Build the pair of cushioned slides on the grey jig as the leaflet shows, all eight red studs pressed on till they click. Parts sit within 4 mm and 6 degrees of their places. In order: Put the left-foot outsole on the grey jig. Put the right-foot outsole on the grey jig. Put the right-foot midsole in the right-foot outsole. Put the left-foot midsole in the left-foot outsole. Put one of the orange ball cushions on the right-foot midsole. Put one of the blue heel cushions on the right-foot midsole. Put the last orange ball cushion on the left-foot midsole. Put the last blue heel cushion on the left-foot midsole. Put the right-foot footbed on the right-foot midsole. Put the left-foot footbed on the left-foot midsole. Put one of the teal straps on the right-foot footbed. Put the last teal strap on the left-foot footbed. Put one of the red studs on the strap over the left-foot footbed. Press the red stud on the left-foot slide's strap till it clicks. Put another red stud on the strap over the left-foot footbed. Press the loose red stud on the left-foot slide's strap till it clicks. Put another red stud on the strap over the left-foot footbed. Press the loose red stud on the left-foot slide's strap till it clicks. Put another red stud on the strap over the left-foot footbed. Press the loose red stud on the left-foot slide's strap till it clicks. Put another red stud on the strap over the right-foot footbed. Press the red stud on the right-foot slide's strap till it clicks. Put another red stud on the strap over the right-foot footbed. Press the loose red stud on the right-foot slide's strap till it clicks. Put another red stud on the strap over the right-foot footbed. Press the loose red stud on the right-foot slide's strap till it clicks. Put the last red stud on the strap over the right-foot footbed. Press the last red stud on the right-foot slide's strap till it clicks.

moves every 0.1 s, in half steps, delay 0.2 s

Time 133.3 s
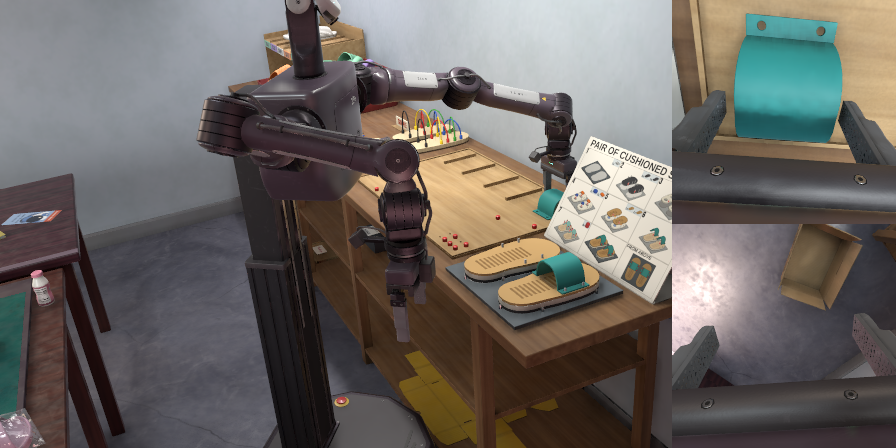C525 R513677516500600500534500594110e444585536 L640729735500600500466500594092e569633724

hold
hold
hold
L494498500498500500496
hold
hold
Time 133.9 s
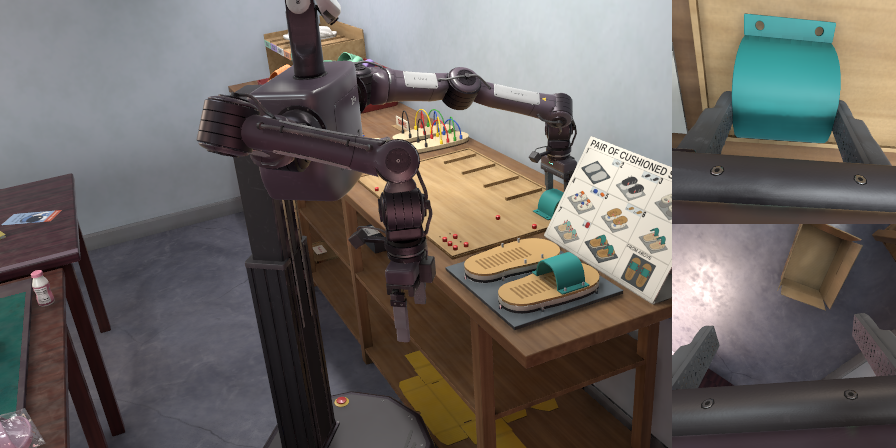C525 R513677515500600500534500594110e444585536 L640729735500600500466500594076e569633724

hold
hold
L492498500
hold
L492498502
hold
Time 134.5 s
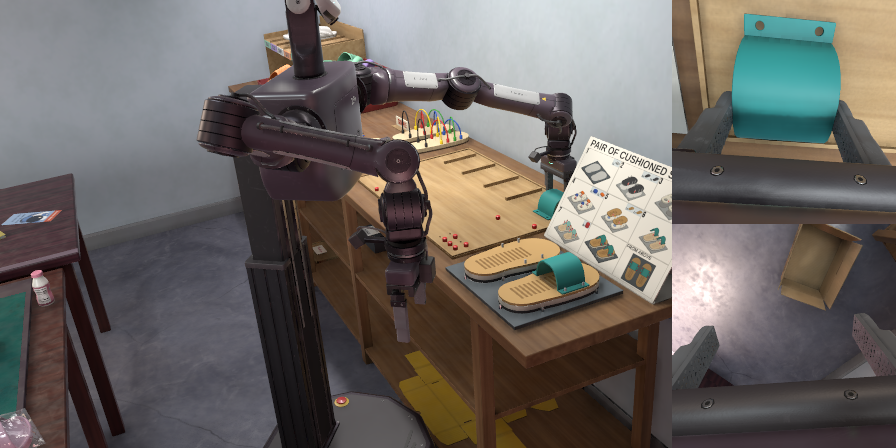C525 R513677515500600500534500594110e444585536 L639729735500600500466500594076e569633725

hold
hold
L482474497500502500500e493466544
L468450495500508500500e481444583
L448446494500518500500e467454593
L430458486500526500500e457466589
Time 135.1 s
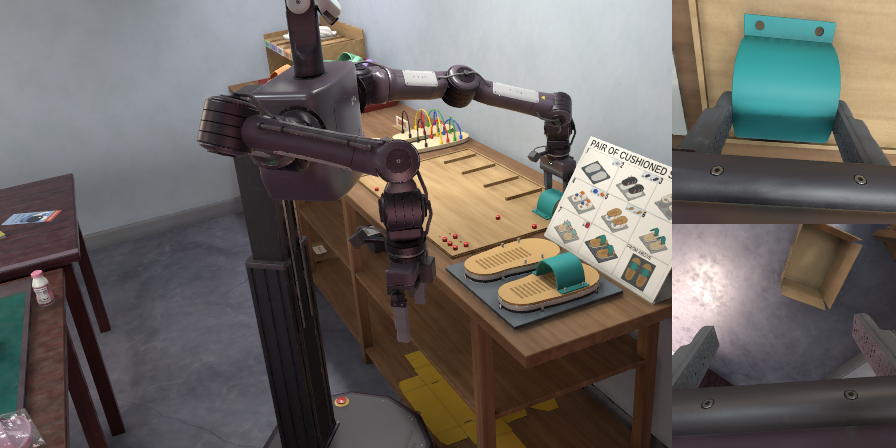C525 R513678515500600500534500594110e444585536 L638725735500600500467500594076e567626736

L423464478500528500500
L411468467498538500500
L396472453500548502500
L390474437500556502500
L393478423500564502500
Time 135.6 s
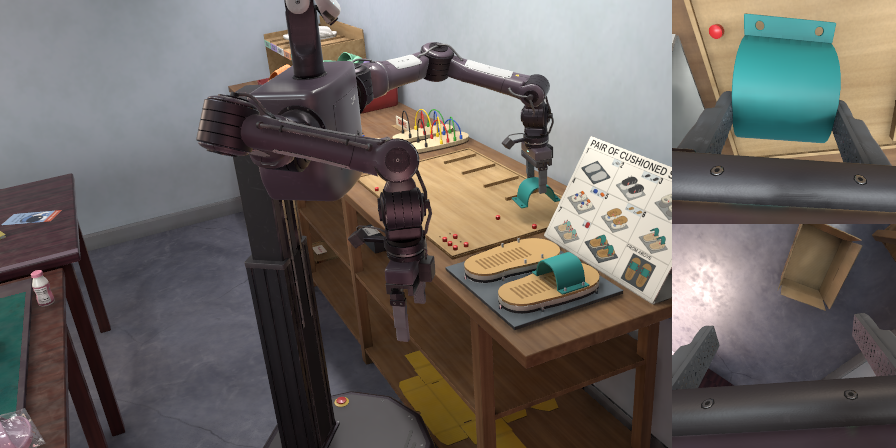C525 R513677516500600500534500594110e444585536 L617715729501600500495500600076e552619759

L405484409500568502500e494490506
L425488394500568502500e521488481
L448494382500566502500e547492454
L468498371500566502500e564494428
L488500368500562502500e571494406
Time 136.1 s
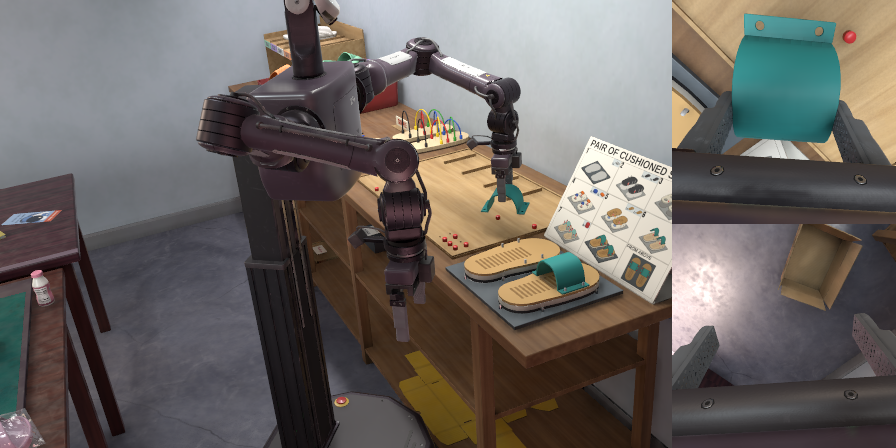C525 R512677516500600500534500594110e444585536 L593710705501600501554499584076e552617758

L504502370500558500500e567494396
L514506379498552500500
L521512393498544500500
L518520427498528500500
L509530466498512498500
